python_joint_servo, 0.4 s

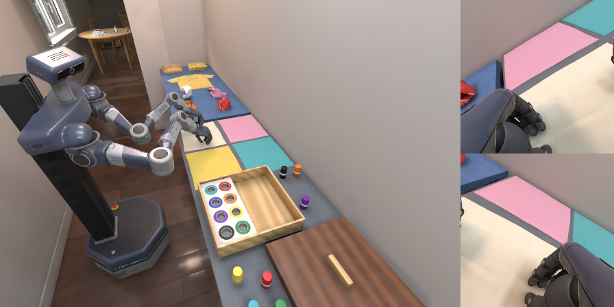R joints 22 84 -85 85 50 -70 73, 599 -26 16, 6 17 -98, 100 -5 5, 11, tips 15 32 125, 21 55 126, 4 62 125, -13 60 121, -27 60 109. L joints -45 73 74 88 -40 -79 -36, 605 134 17, 4 -17 -98, -100 4 -5, 20, tips 15 -24 125, 21 -59 126, 4 -59 126, -12 -59 122, -27 -60 109. Torso joints 400. Base. Camera 373 -1054 750, 28 73 -63, 93 -36 -1
right.servo_j([0.392, 1.464, -1.481, 1.480, 0.867, -1.229, 1.269])
right.gripper.move(0.011)
right.move_thumb(0.015, 0.032, 0.125)
right.move_index(0.021, 0.055, 0.126)
right.move_middle(0.004, 0.062, 0.125)
right.move_ring(-0.013, 0.060, 0.121)
right.move_little(-0.027, 0.060, 0.109)
left.servo_j([-0.781, 1.278, 1.284, 1.540, -0.696, -1.385, -0.635])
left.gripper.move(0.020)
left.move_thumb(0.015, -0.024, 0.125)
left.move_index(0.021, -0.059, 0.126)
left.move_middle(0.004, -0.059, 0.126)
left.move_ring(-0.012, -0.059, 0.122)
left.move_little(-0.027, -0.060, 0.109)
torso.move(0.400)
base.move(0.000, 0.000, 0.000)

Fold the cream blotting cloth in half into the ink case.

right.servo_j([0.392, 1.459, -1.486, 1.480, 0.866, -1.227, 1.270])
right.gripper.move(0.000)
right.move_thumb(0.015, 0.041, 0.124)
right.move_index(0.021, 0.047, 0.124)
right.move_middle(0.004, 0.063, 0.125)
right.move_ring(-0.013, 0.052, 0.122)
right.move_little(-0.028, 0.052, 0.109)
left.servo_j([-0.783, 1.271, 1.292, 1.540, -0.689, -1.376, -0.637])
left.gripper.move(0.012)
left.move_thumb(0.015, -0.028, 0.124)
left.move_index(0.021, -0.049, 0.125)
left.move_middle(0.004, -0.058, 0.126)
left.move_ring(-0.012, -0.051, 0.122)
left.move_little(-0.028, -0.052, 0.109)
